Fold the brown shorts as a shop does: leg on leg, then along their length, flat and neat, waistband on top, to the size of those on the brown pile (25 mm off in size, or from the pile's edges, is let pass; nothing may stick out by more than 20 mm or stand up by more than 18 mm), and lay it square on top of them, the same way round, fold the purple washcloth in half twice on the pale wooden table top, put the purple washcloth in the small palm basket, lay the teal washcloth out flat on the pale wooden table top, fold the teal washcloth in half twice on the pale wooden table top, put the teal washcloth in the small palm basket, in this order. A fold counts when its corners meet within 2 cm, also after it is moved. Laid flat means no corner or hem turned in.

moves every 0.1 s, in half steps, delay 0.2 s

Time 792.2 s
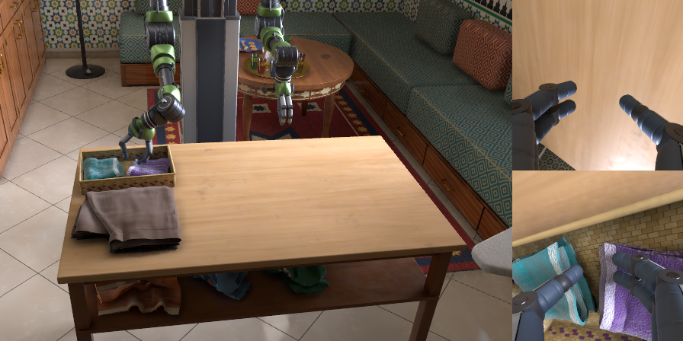C531 R401748670469595499595531504032t500475646i512524647m488524647e417665747 L534725709509587451484550585047t500533646i512469647m488468647e517669806

R497502493
R499502492
Rm500500499
R499502494
hold
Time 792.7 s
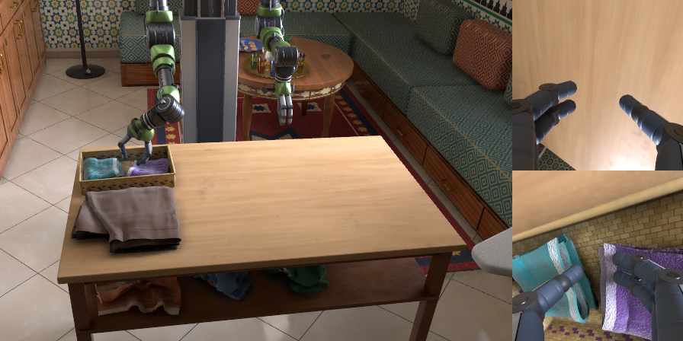C531 R401748668469595499595531504032t500475646i512524647m488524647e417665746 L534725709509587451484550585047t500533646i512469647m488468647e517669806

hold
hold
R499500502
R499498502m500500501
hold
R502498501
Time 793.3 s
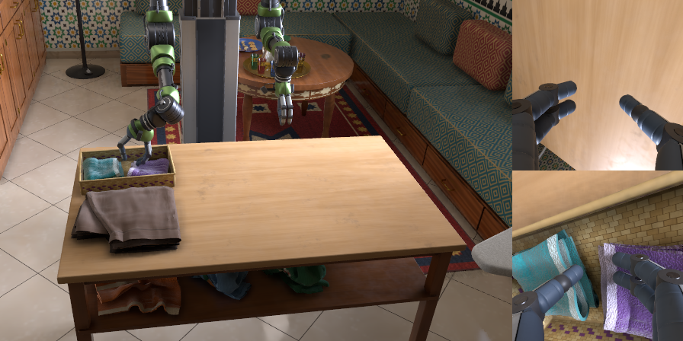C531 R401748667469595498595531504032t500475646i512524647m488524646e417665745 L534725709509587451484550585047t500533646i512469647m488468647e517669806

R500500500
hold
R500502497
R501502496
R500502493
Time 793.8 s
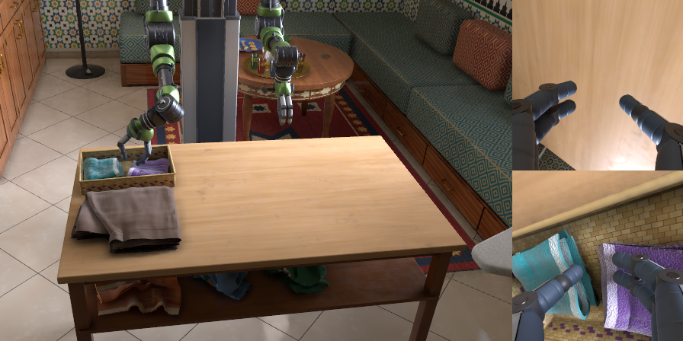C531 R401748667469595499595531504032t500475646i512524647m488524647e417665745 L534725709509587451484550585047t500533646i512469647m488468647e517669806

R500502493
R499500494
R499500494
hold
R501502496
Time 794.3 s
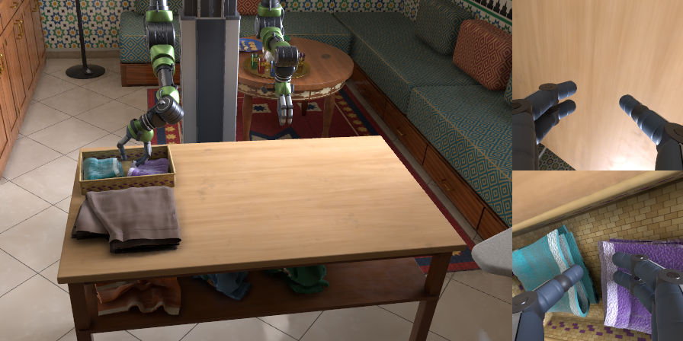C531 R401748666469595499595531504032t500475646i512524647m488524647e418664743 L534725709509587451484550585047t500533646i512469647m488468647e517669806

hold
hold
hold
R499500502
R499498502
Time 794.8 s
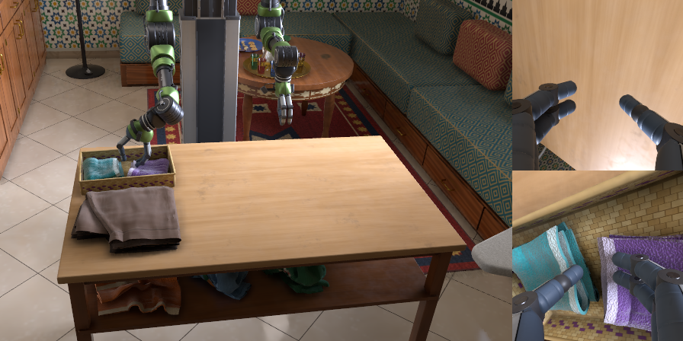C531 R401748665469595499595531504032t500475646i512524647m488524647e418664742 L534725709509587451484550585047t500533646i512469647m488468647e517669806

R499494502
R499490502
R500486503
R502482501
R502476501
R500474500
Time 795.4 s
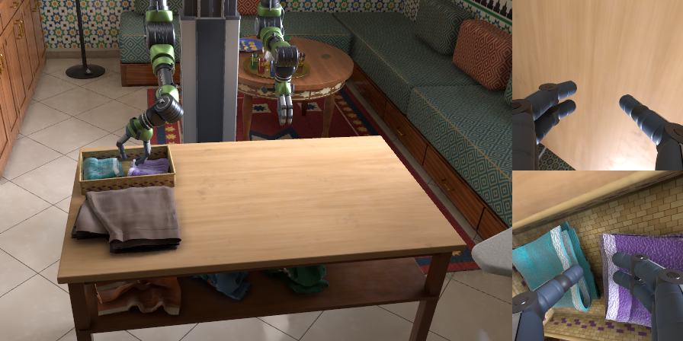C531 R400746665469595499595531504032t500475646i512524647m488524647e417664743 L534725709509587451484550585047t500533646i512469647m488468647e517669806

R499474502
R499476502
R499482502
hold
hold
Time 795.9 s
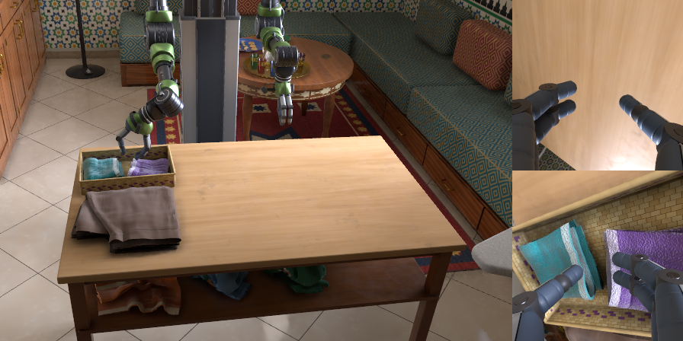C531 R401740665469595498595531504032t500475646i512524647m488524647e417665746 L534725709509587451484550585047t500533646i512469647m488468647e517669806

hold
R496502499500498497500
R488502499500498493500
R483502500500496490500
R477504501501496488500
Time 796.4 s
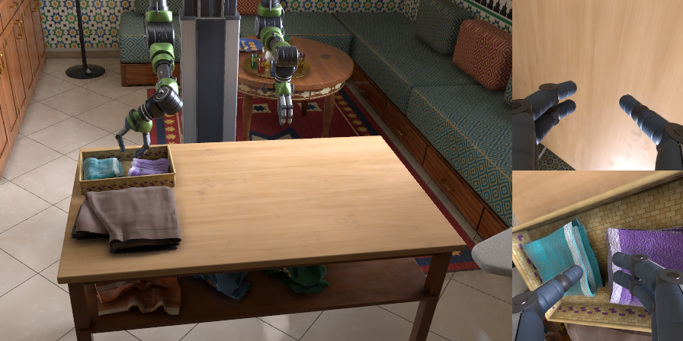C531 R400739665469595498595531505032t500475646i512524647m488524647e417665747 L534725709509587451484550585047t500533646i512469647m488468647e517669806

R474504499500494486500
R470504498501494484500
R468504497501494481500
R467504499502494480500
R465504498502492480500
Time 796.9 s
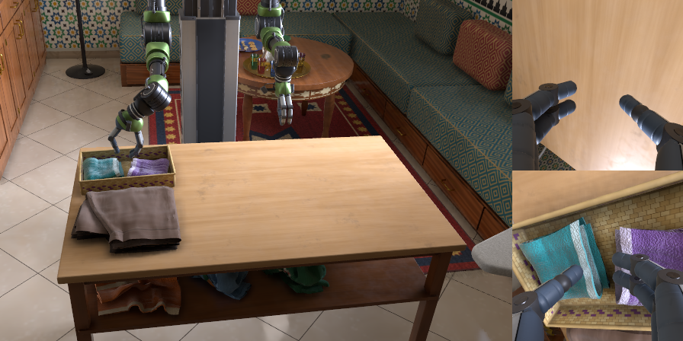C531 R395739664480598498598520509032t500475646i512524647m488524647e414666749 L534725709509587451484550585047t500533646i512469647m488468647e517669806

R464504499502492480500
R467504499501492481500
R467502499501494484500
R470502498500494486500
R472502498500494486500
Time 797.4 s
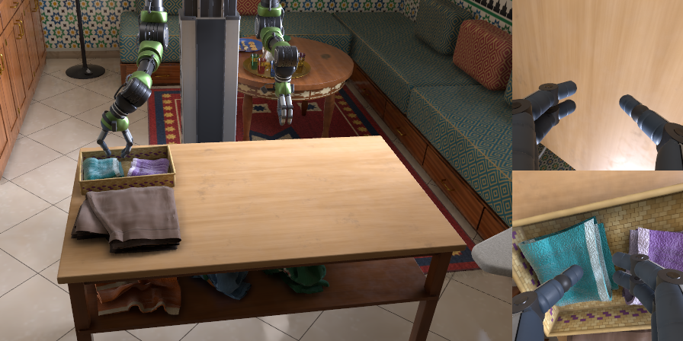C531 R388740663495600499599505514032t500475646i512524647m488524647e410666750 L534725709509587451484550585047t500533646i512469647m488468647e517669806

R478502499501496488500
R483502500501496491500
hold
R497502500500500497500
hold
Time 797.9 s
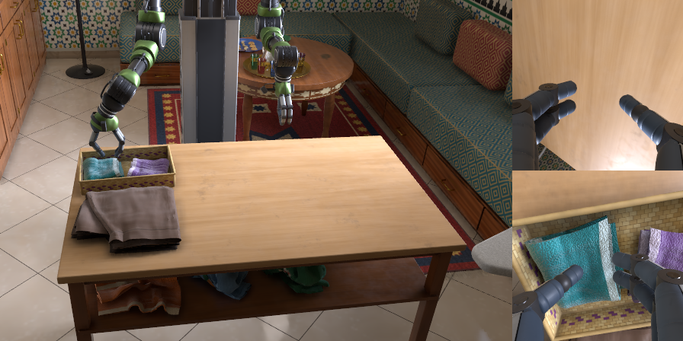C531 R382740663506600501598494518032t500475646i512524647m488524647e408666749 L534725709509587451484550585047t500533646i512469647m488468647e517669806

hold
hold
R504496498500500503500t500492500i500508500m500508500
R510492492499502504500t500483500i500516500m500516500
R514488488500502507500t500476500i500524500m500524500
R518486485499502509500t500477500i500523500m500523500
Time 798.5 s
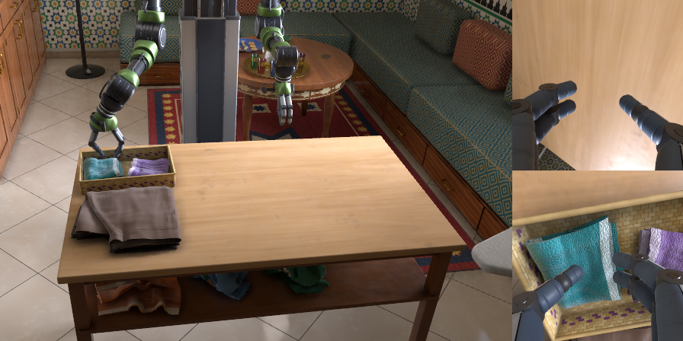C531 R382740663506600501598494518034t500474646i512525647m488525647e407666749 L534725709509587451484550585047t500533646i512469647m488468647e517669806

R518486485499504509500m500516499
R519488484498504510500
R519490484499504512500
R519492484499504512500
R519492484499504512500
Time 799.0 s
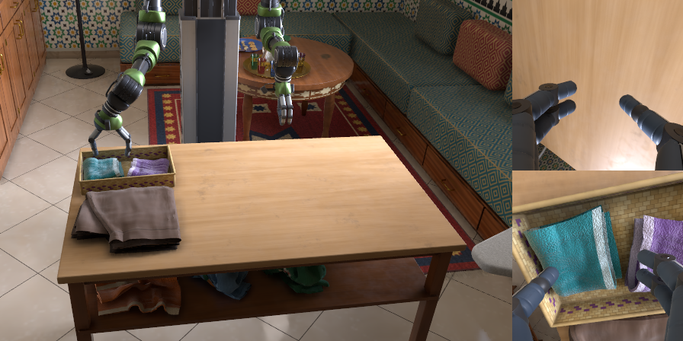C531 R386737659500600500599500516088t500447646i512552647m488552647e409665747 L534725709509587451484550585047t500533646i512469647m488468647e517669806

R518494485498506513500
R518496485498506513500
R518500488498504513500
R516502487499504512500
R515506489499504512500
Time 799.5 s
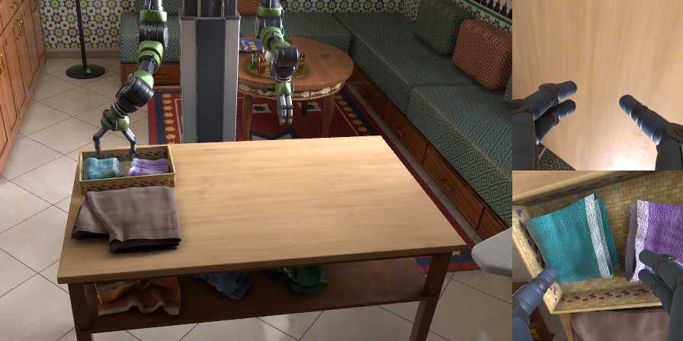C531 R389735656491600499599509512090t500446646i512553647m488553646e411664742 L534725709509587451484550585047t500533646i512469647m488468647e517669806

R514508490499506512500
R514510490498504510500
R513512492498504510500
R509512494498504510500
R509512494499504512500
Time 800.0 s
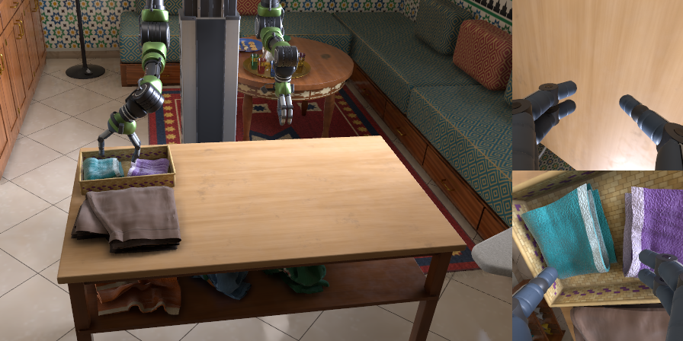C531 R393736653481598499598519509090t500446646i512553647m488553646e414662738 L534725709509587451484550585047t500533646i512469647m488468647e517669806

R508514496500504510500
R507516497499504509500
R504516498498502506500
R503516500499502504500
R500516500
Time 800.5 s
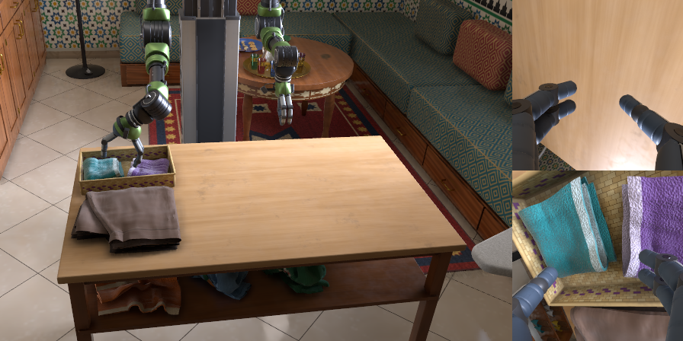C531 R394738651473596498596527505090t500446646i512553647m488553646e416660732 L534725709509587451484550585047t500533646i512469647m488468647e517669807

R498518499
R497520500
R497518500
R497518500
R498516499
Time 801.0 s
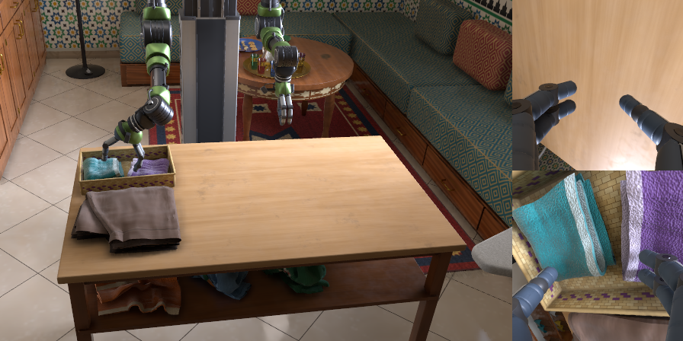C531 R395742651471596498595530504090t500446646i512553647m488553646e417658729 L534725709509587451484550585047t500533646i512469647m488468647e517669807

R498516499
R498514499
R497510500
R499508502
hold
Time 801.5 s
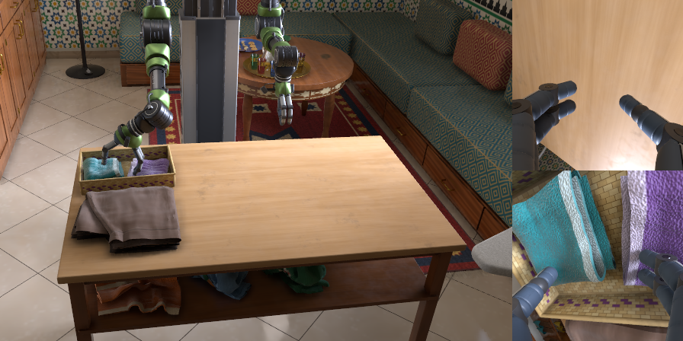C531 R394746650471596498595529504090t500446646i512553647m488553646e417656726 L534725709509587451484550585047t500533646i512469647m488468647e517669807

hold
hold
R500500500
R500496500i500500499
R500490500
R499486502
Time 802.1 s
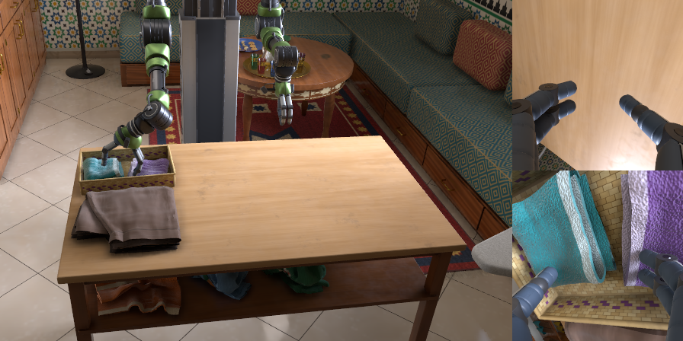C531 R394747650471596498596529504090t500446646i512553647m488553646e417656726 L534725709509587451484550585047t500533646i512469647m488468647e517669807

R500480503
R500476503
R502474501
R500472500i500500501
R500470500
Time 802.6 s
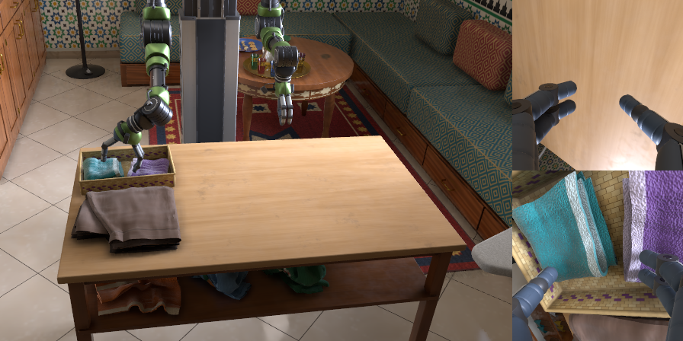C531 R394743650471596498596529504090t500446646i512553646m488553646e417658729 L534725709509587451484550585047t500533646i512469647m488468647e517669807

R500474503
R501484508499498502500
R504494512499496504500
R506502519499496509500
R509504526498496510500
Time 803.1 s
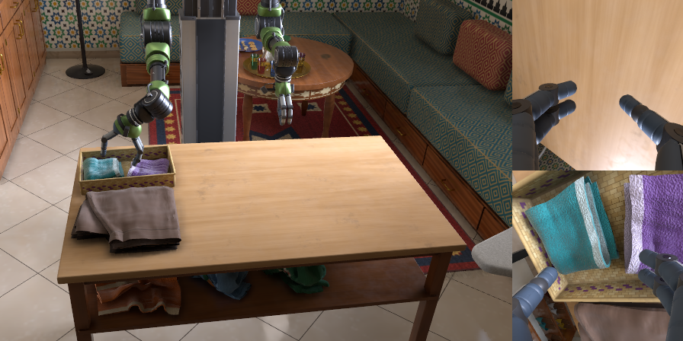C531 R394736651470595498595530505090t500446646i512553647m488553646e416660733 L534725709509587451484550585047t500533646i512469647m488468647e517669807

R511504530498494510500
R511506532498492510500
R512506535498492513500
R512506535498494513500
R511504532498494513500
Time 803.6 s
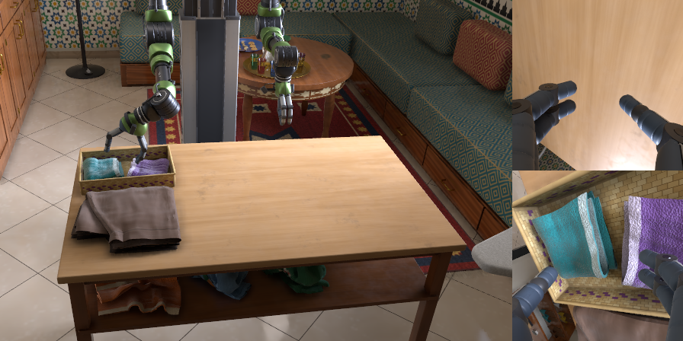C531 R396737657463593495592537509090t500446646i512553647m488553646e417663740 L534725709509587451484550585047t500533646i512469647m488468647e517669806

R509504529498494510500
R507504525498494510500
R507504522
R505504513499498504500
hold
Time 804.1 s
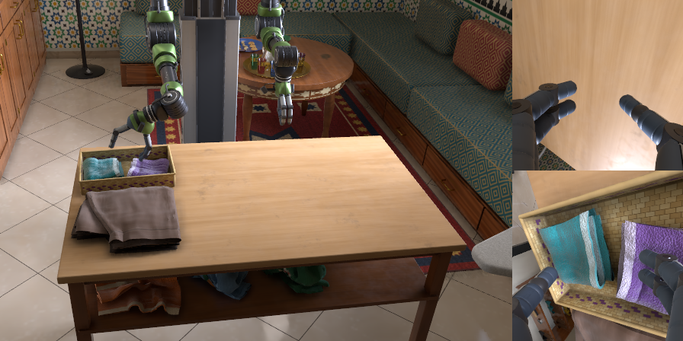C531 R398737663455589491588546512090t500446646i512553647m488553646e418665747 L534725709509587451484550585047t500533646i512469647m488468647e517669806

hold
hold
R506502502501502496500t500503500i500497500m500495500
R512502504501504491500t500511500i500489500m500487501
R518502505502508487500t500511500m500487501
R520504507502508487500t500511500i500489500m500488500
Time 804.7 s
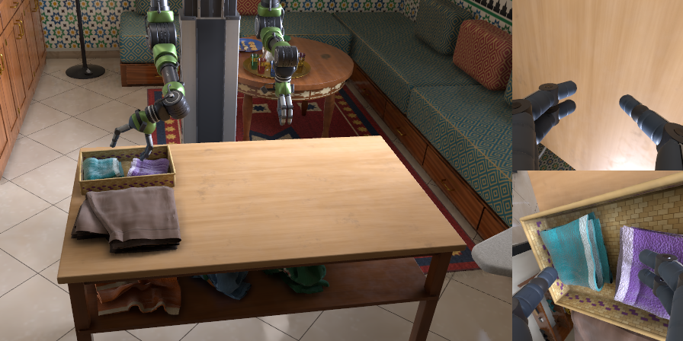C531 R399738664454589491588547512089t500446646i512553647m488552646e418666748 L534725709509587451484550585047t500533646i512469647m488468647e517669806

R521506508501510484500t500511500i500489500m500489500
R523508506503510482500t500502500i500498500m500499500
R523508506502512480500t500507499i500494499m500495499
R523510506504512481500t500504500i500495500m500497500
R520510507504512481500t500506499i500495499m500495499
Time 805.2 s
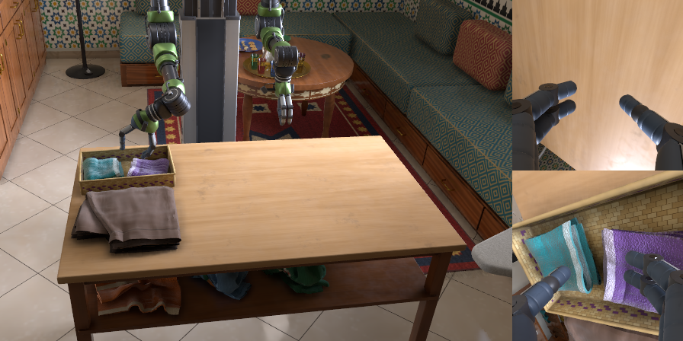C531 R404739665464593495593536507058t500462646i512538647m488536647e418665748 L534725709509587451484550585047t500533646i512469647m488468647e517669806

R520512507502512480500t500502500i500497500m500498500
R518512505502512480500t500505499i500497499m500496499
R517514504502512480500t500500501i500499500m500500501
R515514503504512481500t500499500m500501500
R512516504504512481500
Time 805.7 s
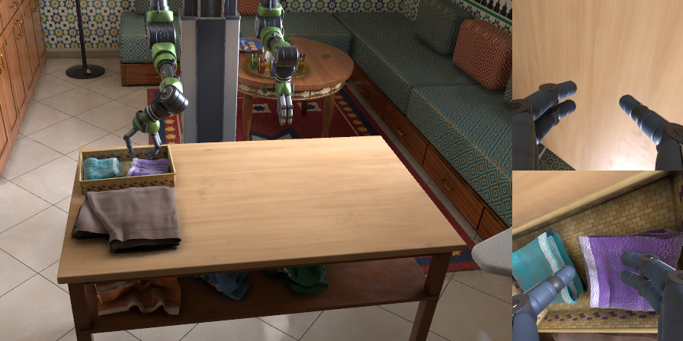C531 R408741667477597500597523499050t500466645i512533646m488533646e418665746 L534725709509587451484550585047t500533646i512469647m488468647e517669806

R509516504503510482500t500499500m500501500
R507516505501508484500
R505514503500508486500
R505514503502508487500
R503518502
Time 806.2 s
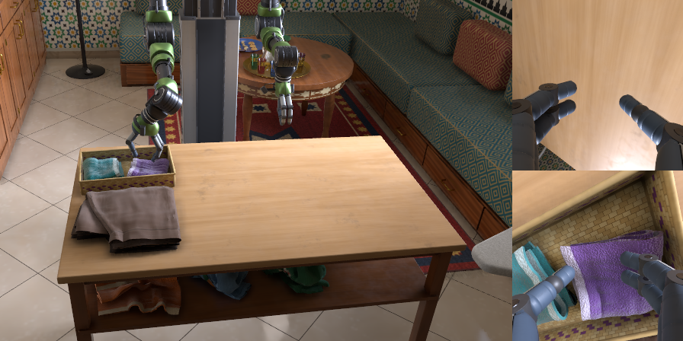C531 R412744667492600504599508491050t500466645i512533646m488533647e417664744 L534725709509587451484550585047t500533646i512469647m488468647e517669806

R502522501
R500522500
R500520500
R500518500
R499516502
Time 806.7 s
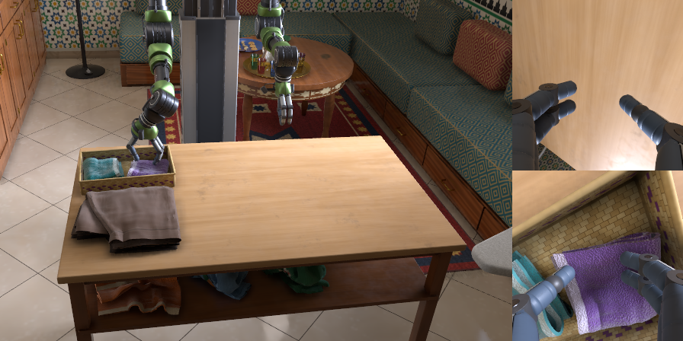C531 R413748668499600505599502487050t500466645i512533646m488533647e416664742 L534725709509587451484550585047t500533646i512469647m488468647e517669806

R500512503
R499508502
Ri500501500
hold
hold
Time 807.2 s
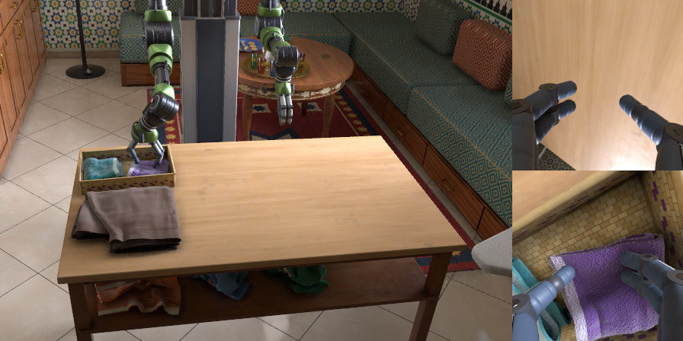C531 R413751667499600505599502487050t500466645i512533646m488533647e417663741 L534725709509587451484550585047t500533646i512469647m488468647e517669806

R500504503i500500501m500499500
R499504504
R500504507
R499502509
R498502510i500501500
R498502510
R496504512
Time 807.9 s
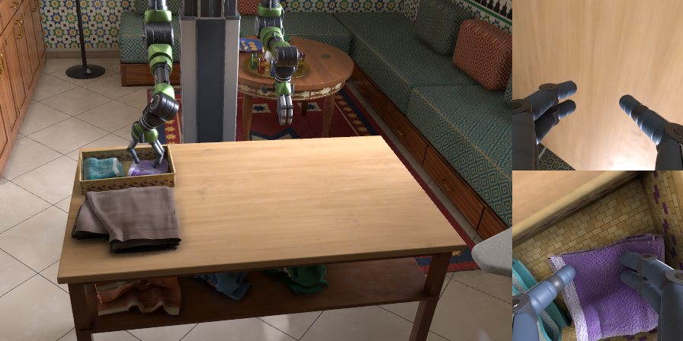C531 R413751668499600505599501487050t500466645i512533647m488533647e417664742 L534725709509587451484550585047t500533646i512469647m488468647e517669806

R496504512
R498504513
R498502513
R497502515
R497504515
